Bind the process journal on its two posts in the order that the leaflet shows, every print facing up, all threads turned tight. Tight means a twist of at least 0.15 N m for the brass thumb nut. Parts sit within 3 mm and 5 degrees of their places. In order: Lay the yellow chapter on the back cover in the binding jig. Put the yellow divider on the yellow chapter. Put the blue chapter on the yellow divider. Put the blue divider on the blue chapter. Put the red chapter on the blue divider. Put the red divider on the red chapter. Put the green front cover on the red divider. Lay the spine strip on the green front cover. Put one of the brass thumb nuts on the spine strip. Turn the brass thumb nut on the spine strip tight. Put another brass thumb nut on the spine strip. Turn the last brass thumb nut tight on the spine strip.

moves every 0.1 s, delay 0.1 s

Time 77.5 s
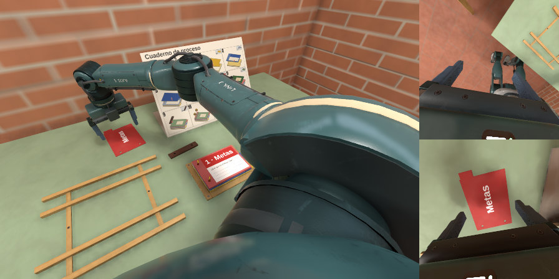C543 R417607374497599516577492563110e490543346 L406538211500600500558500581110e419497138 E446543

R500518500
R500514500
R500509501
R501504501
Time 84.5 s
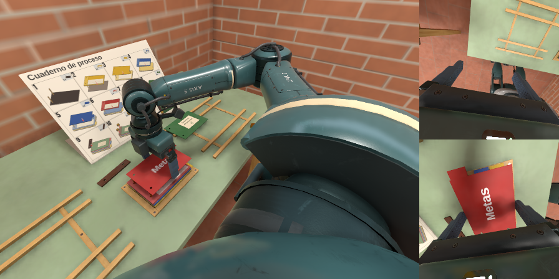C543 R463601330501600500582499443109e532541357 L406538211500600500558500581110e419497138 E446543

R500501499
hold
hold
R499501500
hold
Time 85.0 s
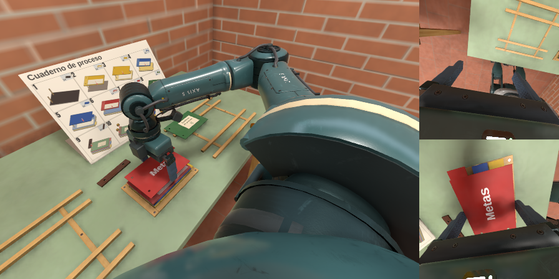C543 R463602330501600500582499443109e532541357 L406538211500600500558500581110e419497138 E446543

R500503500
R500506500
R500510500
R500512500
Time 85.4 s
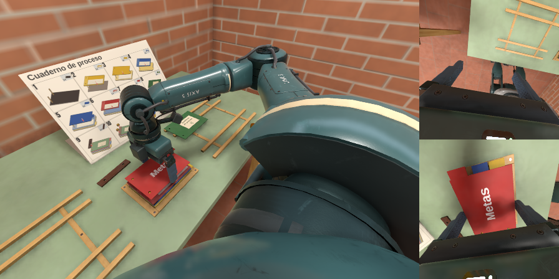C543 R463605330501600500582499443109e532542357 L406538211500600500558500581110e419497138 E446543

R500509500
R500505500
hold
hold
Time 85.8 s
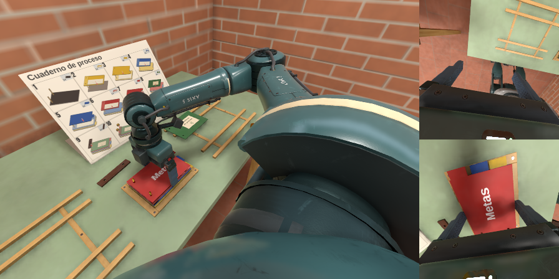C543 R463607330501600500582499443109e532543357 L406538211500600500558500581110e419497138 E446543

hold
R500500500500500499510
hold
R500500500500500500500
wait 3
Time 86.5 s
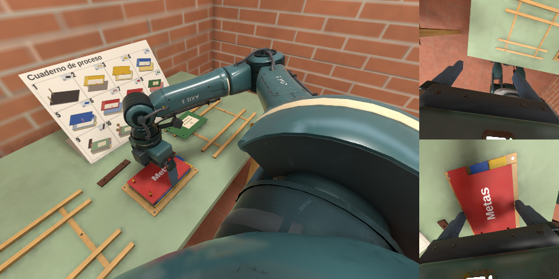C543 R463607330501600500582499443110e531543357 L406538211500600500558500581110e419497138 E446543

hold
R499497500
R499494501
R499487501
R500482500
R500485500
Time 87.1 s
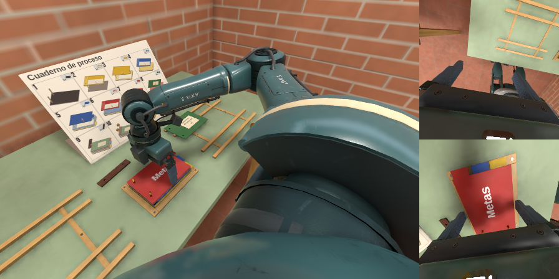C543 R462603330501600500582499443110e532541357 L406538211500600500558500581110e419497138 E446543

R501492502
R503495516
R507496532
R511496546500499500500
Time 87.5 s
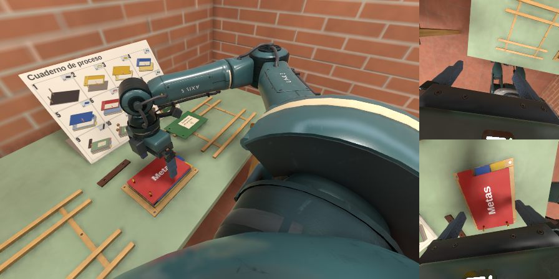C543 R463600335501600500582499443110e535540357 L406538211500600500558500581110e419497138 E446543

R513496556
R514497561
R515498561500499501500e514497498
R515498561501499501500e508496499
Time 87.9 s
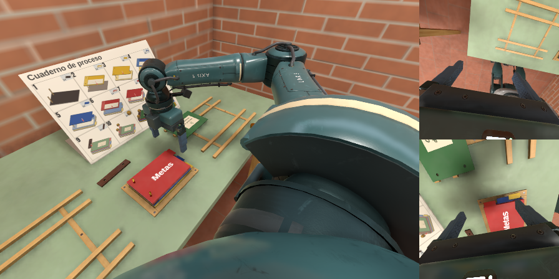C543 R468598359501600499583498444110e543540356 L406538211500600500558500581110e419497138 E446543

R514498560e502497500
R512499554
R511499547501499500500
R508500537
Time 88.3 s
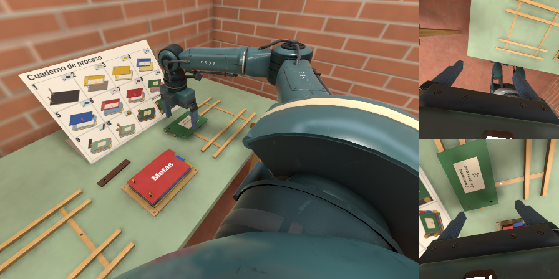C543 R474597384500600499583499445110e543539356 L406538211500600500558500581110e419497138 E446543

R506500528
R504500519
R502500511
R501500505
